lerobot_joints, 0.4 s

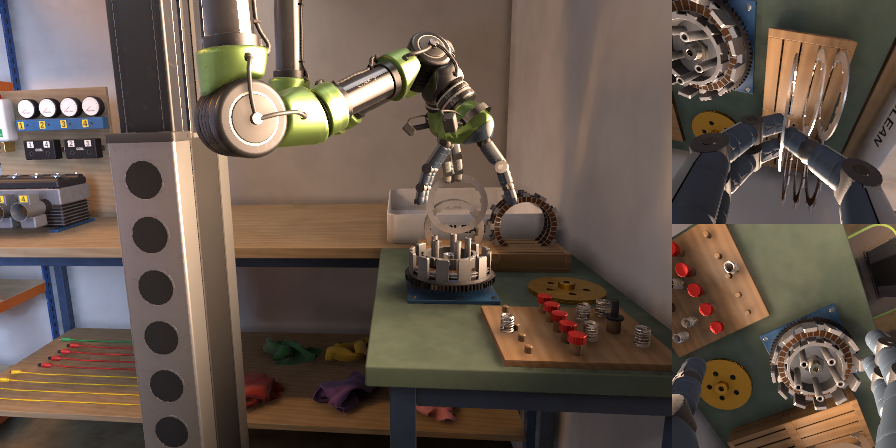R joints -40 -6 116 -38 -91 -130, 404 -52 1042, 0 -11 -99, -94 34 -4, 126, tips 0 -75 146, 12 74 147, -12 74 147. L joints -15 -10 123 -38 -111 -83, 408 191 1050, 18 -9 -98, -5 99 -10, 0, tips 0 6 144, 12 -6 146, -12 -7 146. Torso joints 811. Base. Camera 296 -873 1167, -13 97 -20, 99 12 -3
{"right_j1.pos": -40.3, "right_j2.pos": -5.6, "right_j3.pos": 116.5, "right_j4.pos": -38.2, "right_j5.pos": -90.6, "right_j6.pos": -129.6, "right_grip.pos": 100, "right_thumb_x.pos": 0.0, "right_thumb_y.pos": -74.9, "right_thumb_z.pos": 145.6, "right_index_x.pos": 11.5, "right_index_y.pos": 73.7, "right_index_z.pos": 146.7, "right_middle_x.pos": -11.5, "right_middle_y.pos": 73.7, "right_middle_z.pos": 146.7, "left_j1.pos": -15.4, "left_j2.pos": -10.1, "left_j3.pos": 123.3, "left_j4.pos": -38.3, "left_j5.pos": -111.4, "left_j6.pos": -82.9, "left_grip.pos": 0, "left_thumb_x.pos": 0.0, "left_thumb_y.pos": 6.0, "left_thumb_z.pos": 144.4, "left_index_x.pos": 11.5, "left_index_y.pos": -6.5, "left_index_z.pos": 146.3, "left_middle_x.pos": -11.5, "left_middle_y.pos": -6.9, "left_middle_z.pos": 146.3, "t1.pos": 810.5, "forward.pos": 0.0, "left.pos": 0.0, "turn_left.pos": 0.0}

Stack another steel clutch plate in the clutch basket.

{"right_j1.pos": -40.3, "right_j2.pos": -5.6, "right_j3.pos": 116.5, "right_j4.pos": -38.2, "right_j5.pos": -90.6, "right_j6.pos": -129.6, "right_grip.pos": 100, "right_thumb_x.pos": 0.0, "right_thumb_y.pos": -74.8, "right_thumb_z.pos": 145.6, "right_index_x.pos": 11.5, "right_index_y.pos": 73.6, "right_index_z.pos": 146.8, "right_middle_x.pos": -11.5, "right_middle_y.pos": 73.6, "right_middle_z.pos": 146.8, "left_j1.pos": -8.9, "left_j2.pos": -16.3, "left_j3.pos": 130.1, "left_j4.pos": -23.4, "left_j5.pos": -107.2, "left_j6.pos": -69.9, "left_grip.pos": 0, "left_thumb_x.pos": 0.0, "left_thumb_y.pos": -16.2, "left_thumb_z.pos": 130.5, "left_index_x.pos": 11.5, "left_index_y.pos": 13.4, "left_index_z.pos": 135.6, "left_middle_x.pos": -11.5, "left_middle_y.pos": 13.1, "left_middle_z.pos": 136.3, "t1.pos": 810.5, "forward.pos": 0.0, "left.pos": 0.0, "turn_left.pos": 0.0}
